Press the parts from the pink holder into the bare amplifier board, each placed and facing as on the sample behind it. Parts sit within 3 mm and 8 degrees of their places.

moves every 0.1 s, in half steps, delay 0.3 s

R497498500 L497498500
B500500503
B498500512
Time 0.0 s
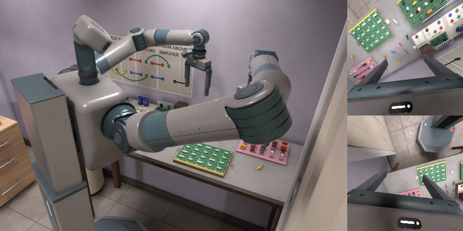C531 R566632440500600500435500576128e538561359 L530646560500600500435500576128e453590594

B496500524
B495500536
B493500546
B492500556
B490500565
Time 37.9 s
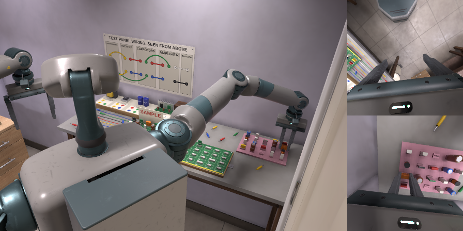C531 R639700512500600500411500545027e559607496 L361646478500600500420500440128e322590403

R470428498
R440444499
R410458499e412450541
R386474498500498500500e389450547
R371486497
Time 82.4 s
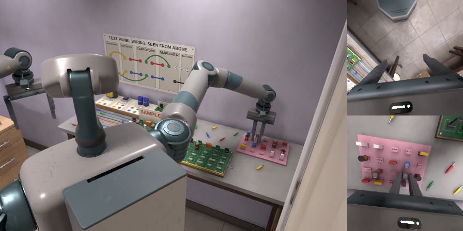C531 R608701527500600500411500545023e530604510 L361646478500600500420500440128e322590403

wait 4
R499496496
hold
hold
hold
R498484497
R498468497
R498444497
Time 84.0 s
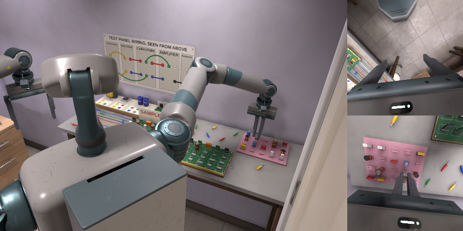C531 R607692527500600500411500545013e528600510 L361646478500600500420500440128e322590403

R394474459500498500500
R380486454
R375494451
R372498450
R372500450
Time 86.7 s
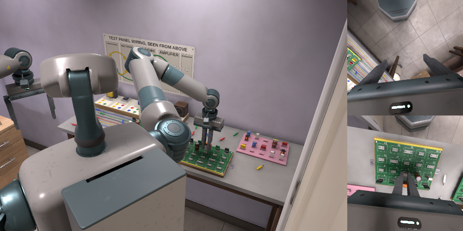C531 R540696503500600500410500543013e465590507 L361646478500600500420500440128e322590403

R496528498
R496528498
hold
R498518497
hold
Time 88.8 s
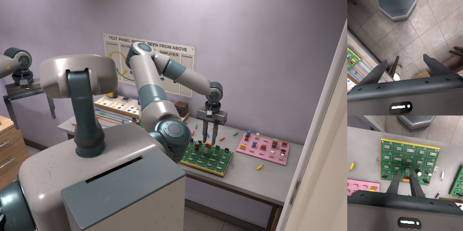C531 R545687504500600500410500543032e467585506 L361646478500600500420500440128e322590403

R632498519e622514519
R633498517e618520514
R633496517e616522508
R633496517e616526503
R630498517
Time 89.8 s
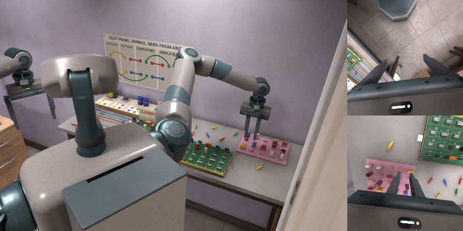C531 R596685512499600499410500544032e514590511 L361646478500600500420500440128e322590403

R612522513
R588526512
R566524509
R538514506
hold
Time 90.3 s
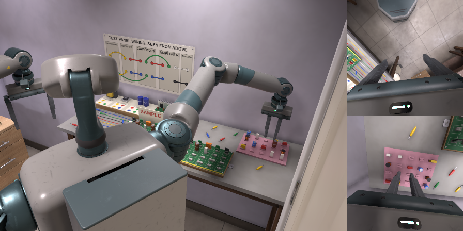C531 R622687516500600499411500545032e538598506 L361646478500600500420500440128e322590403

hold
hold
hold
hold
R499524498
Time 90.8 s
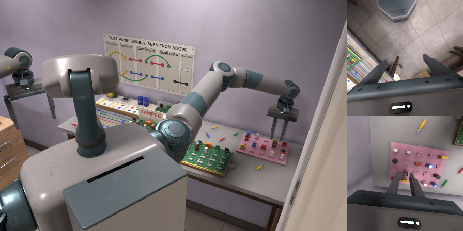C531 R628690517500600500411500545032e547602503 L361646478500600500420500440128e322590403

R499548498
R499560498
R500550497
R500530497
R499514496
hold
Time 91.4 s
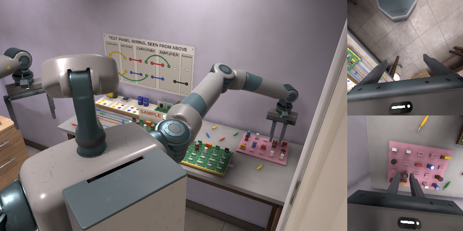C531 R628696517500600500411500545032e548605503 L361646478500600500420500440128e322590403

hold
hold
R500498497501500502468
hold
hold
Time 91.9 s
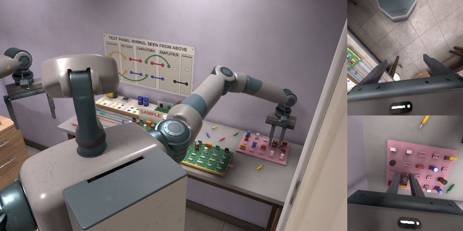C531 R628700517501600500411500545032e548607503 L361646478500600500420500440128e322590403

R499498498500500500500
hold
hold
hold
hold
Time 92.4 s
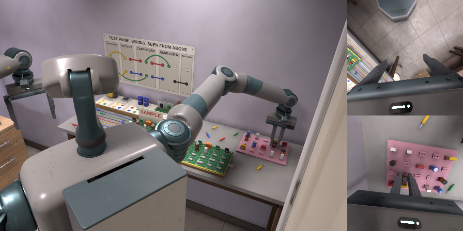C531 R628701517500600501411500545020e549607502 L361646478500600500420500440128e322590403

R500486497
R500470497
R500444497
R498426497
R488420494
R471428489
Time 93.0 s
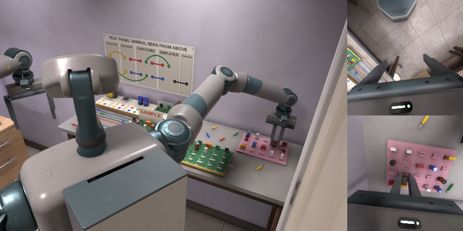C531 R628699517500600500411500545020e548606502 L361646478500600500420500440128e322590403

R444444483
R416458477
R394474472
R380486467
R373494465
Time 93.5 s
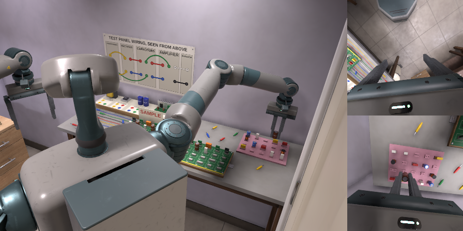C531 R624686516500600501411500545020e542599505 L361646478500600500420500440128e322590403

R372498466
R370498465497498502500
R370498465
R370498465e384472505
R370498465
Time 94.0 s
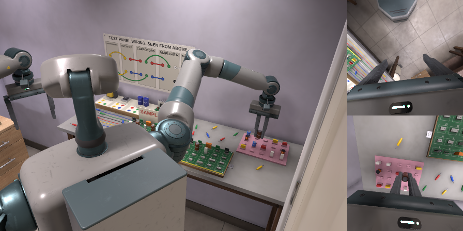C531 R601682511501600501411500545020e520591510 L361646478500600500420500440128e322590403

R370498465
R373498465
R378498468
R387500469
R408506473
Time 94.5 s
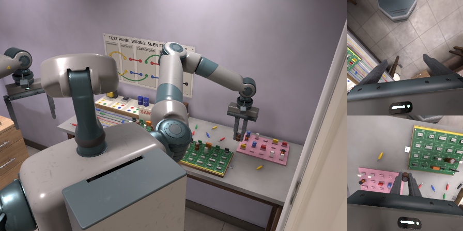C531 R575682504500600500410500544020e496585511 L361646478500600500420500440128e322590403

R430516479
R458534485e465512497
R479550493
R492560496
R499558498
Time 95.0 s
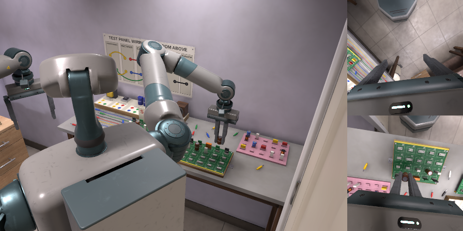C531 R553683499500600500410500544020e476583509 L361646478500600500420500440128e322590403

R500540497
hold
hold
hold
R500498497
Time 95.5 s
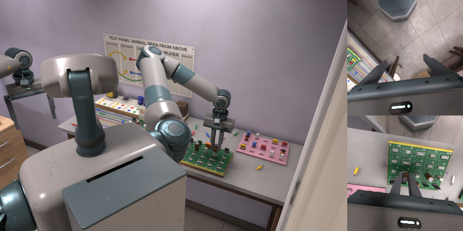C531 R551694498499600499410500544020e476589510 L361646479500600500420500440128e322590403

hold
R500502497
R500508497
R500514497
R500516497
R499522498502498499500
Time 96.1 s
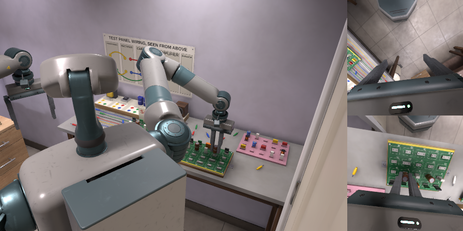C531 R551696498500600500410500544020e477590510 L361646478500600500420500440128e322590403

R496528498
R496530498
R496528498
hold
hold
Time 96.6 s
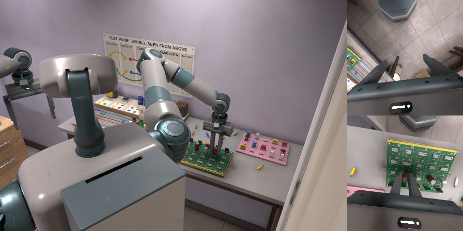C531 R551698498501600501410500543020e477592511 L360646478500600500420500440128e322590403

R498510497
R500502497498500501514
hold
R503496498
hold
R499488496
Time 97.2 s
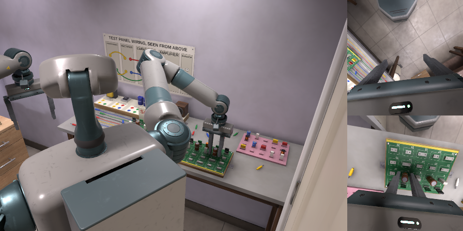C531 R550700498500600500410500543034e477593511 L361646478500600500420500440128e322590403

R498470497
R499446498
R499430498
R502426496
R508442497
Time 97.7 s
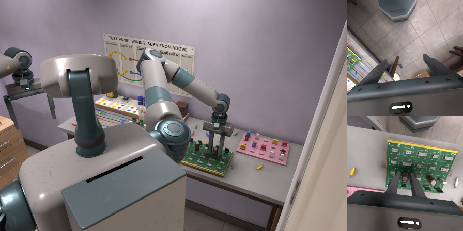C531 R551697498500600500410500543034e477592511 L361646478500600500420500440128e322590403

R520460497500500500489
R547480499e539488505
R577490501
R605496501
R624498499500502500500
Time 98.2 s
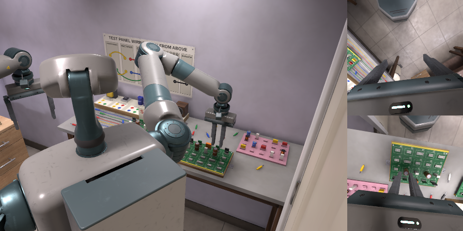C531 R552686498500600500410500543025e475585509 L361646478500600500420500440128e322590403

R634498499
R636498498
R637496499
R637498499
R637498499
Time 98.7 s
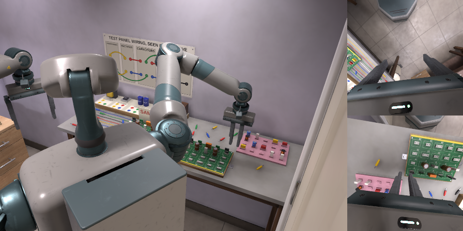C531 R575685499500600500410500544023e495586511 L361646478500600500420500440128e322590403

R634500499
R627512500
R617522500502502499500
R593528498
R570522498
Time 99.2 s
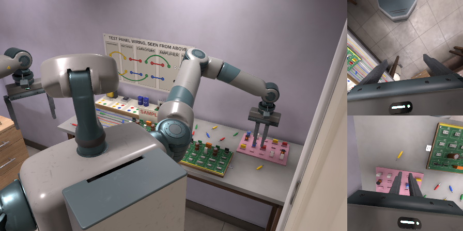C531 R603685499500600499410500544023e521591510 L361646478500600500420500440128e322590403

R540512499
R519504498
hold
hold
hold
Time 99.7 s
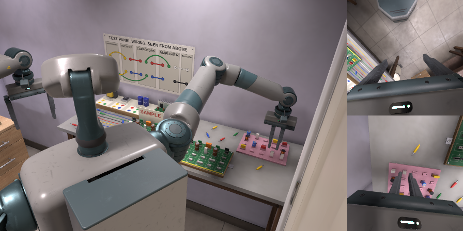C531 R619690499499600500411500545023e538597506 L361646478500600500420500440128e322590403

hold
R499524498
R499548498
R499558498
R500550497
R500530497
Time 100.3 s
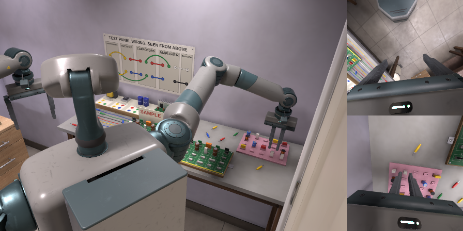C531 R619692499500600500411500545023e539598506 L361646478500600500420500440128e322590403

R499516498
hold
hold
hold
R500498497500500500477
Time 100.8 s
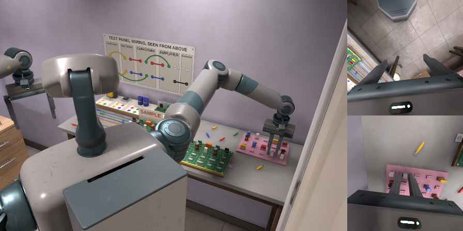C531 R619700499500600500411500545023e541601506 L361646478500600500420500440128e322590403

hold
hold
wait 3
R500484497
R500468497
R498444497
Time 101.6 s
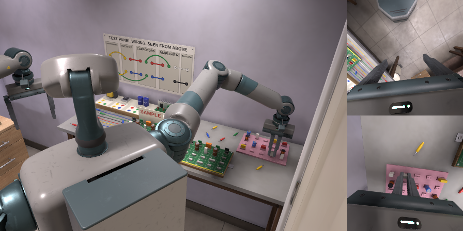C531 R619701499500600500411500545013e541602506 L361646478500600500420500440128e322590403

R495428497
R486422496
R472428494
R443444492
R415460488500498500500
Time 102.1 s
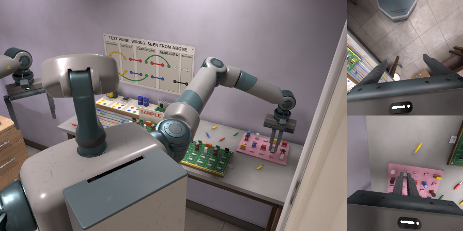C531 R619692499500600500411500545013e539599506 L361646478500600500420500440128e322590403

R390474487
R376486485e391464520
R370494483
R368498481
R368498481
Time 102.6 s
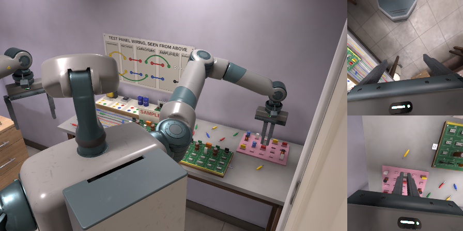C531 R605683498501600501410500544013e526592509 L361646478500600500420500440128e322590403

R370498483
R375498484
R384500485498498501500
R403506487
R427518488
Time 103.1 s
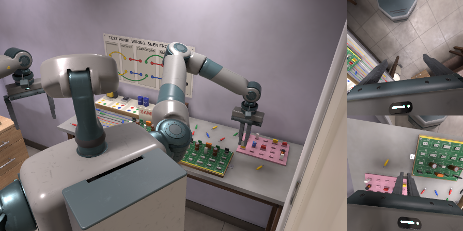C531 R578683495501600501410501544013e503586511 L361646478500600500420500440128e322590403

R457534491
R479550493
R493558495
R499558498
R499542498
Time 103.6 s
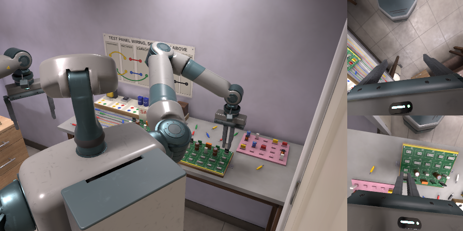C531 R561686493501600500410501543013e486585511 L361646478500600500420500440128e322590403

hold
hold
hold
hold
hold
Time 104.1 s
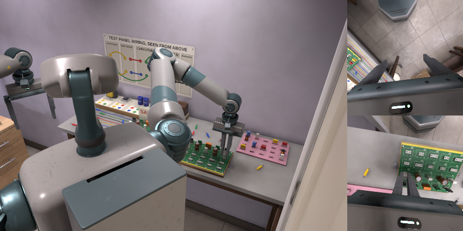C531 R561696493500600500410500543013e487591512 L361646478500600500420500440128e322590403

R502502499
R502508499
R502514499
R500518500
R499524498e507512502
R496530498
R496530498
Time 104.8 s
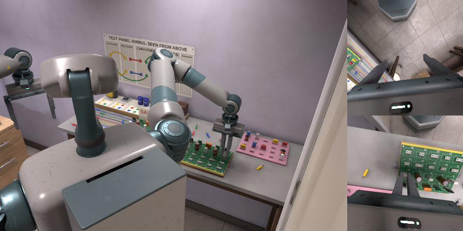C531 R561697493500600500410500543013e488592513 L361646478500600500420500440128e322590403

hold
hold
hold
R500510497
R500502497500500503514
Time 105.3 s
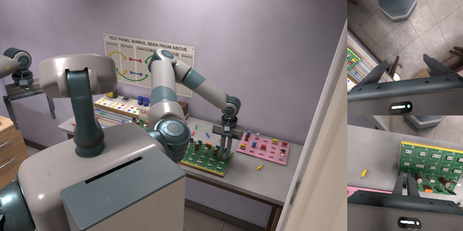C531 R561699493501600500410501543013e489593513 L360646478500600500420500440128e322590403

R500500497
hold
hold
R499488496
R500470497
R502446499
